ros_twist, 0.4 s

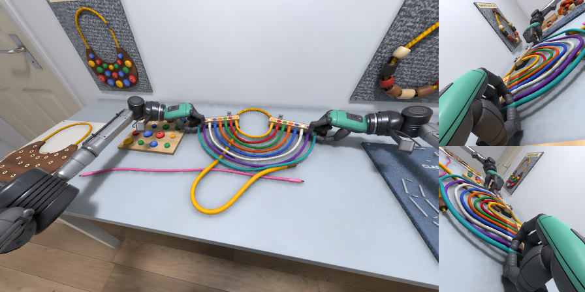R 659 -204 18, 15 54 -83, 23 79 56, 0, tips 17 39 106, 19 56 109, 6 45 63, -10 43 56, -22 41 51. L 665 185 18, 15 -55 -82, -25 79 -57, 0, tips 18 -38 106, 19 -55 109, 6 -45 63, -10 -43 56, -22 -42 51. Base. Head 10 27. Camera 215 16 377, 70 16 -69, 17 -98 -5

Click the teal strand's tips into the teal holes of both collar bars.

right_twist: {linear: {x: 0.003, y: -0.002, z: 0.006}, angular: {x: -0.02, y: -0.05, z: -0.04}}
right_gripper: {position: 0.000}
right_thumb: {thumb_x: 0.000, thumb_y: 0.000, thumb_z: 0.000}
right_index: {index_x: 0.000, index_y: 0.000, index_z: 0.000}
right_middle: {middle_x: 0.000, middle_y: 0.000, middle_z: 0.000}
right_ring: {ring_x: 0.000, ring_y: 0.000, ring_z: 0.000}
right_little: {little_x: 0.000, little_y: 0.000, little_z: 0.000}
left_twist: {linear: {x: 0.004, y: 0.005, z: 0.003}, angular: {x: 0.02, y: -0.05, z: 0.04}}
left_gripper: {position: 0.000}
left_thumb: {thumb_x: 0.000, thumb_y: 0.000, thumb_z: 0.000}
left_index: {index_x: 0.000, index_y: 0.000, index_z: 0.000}
left_middle: {middle_x: 0.000, middle_y: 0.000, middle_z: 0.000}
left_ring: {ring_x: 0.000, ring_y: 0.000, ring_z: 0.000}
left_little: {little_x: 0.000, little_y: 0.000, little_z: 0.000}
cmd_vel: {linear: {x: 0.001, y: 0.000}, angular: {z: -0.001}}
head: {pan: 0.00, tilt: 0.00}
